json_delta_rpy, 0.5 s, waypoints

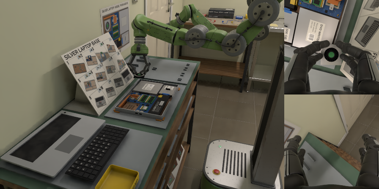R 613 -339 958, 62 -35 -70, -73 -58 -35, 126, tips 18 -77 146, 18 76 146, -18 77 145, -18 -76 145. L 621 200 886, -8 33 -94, 97 26 1, 12, tips 18 16 143, 18 -12 143, -18 -29 147, -18 29 146. Base. Camera 183 1308 1392, 31 -82 -47, -94 -35 -1

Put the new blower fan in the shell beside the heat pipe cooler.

{"right": {"position": {"x": -0.1, "y": 0.2, "z": 0.1}, "thumb": {"thumb_x": 0.0, "thumb_y": 0.8, "thumb_z": 0.5}, "index": {"index_x": 0.0, "index_y": -0.5, "index_z": 0.4}, "middle": {"middle_x": 0.0, "middle_y": -0.2, "middle_z": 0.7}, "ring": {"ring_x": 0.0, "ring_y": -0.3, "ring_z": -0.1}}, "left": {"position": {"x": -31.5, "y": 121.6, "z": -5.5}, "rotation": {"roll": 0.1, "pitch": 0.4, "yaw": 40.3}, "grip": 0.09, "thumb": {"thumb_x": 0.0, "thumb_y": 0.4, "thumb_z": 0.0}, "index": {"index_x": 0.0, "index_y": 0.2, "index_z": -0.1}, "middle": {"middle_x": 0.0, "middle_y": 18.1, "middle_z": -5.1}, "ring": {"ring_x": 0.0, "ring_y": -17.1, "ring_z": -4.3}}, "base": {"forward": 0.1, "left": -0.2, "turn_left": 0.0}}
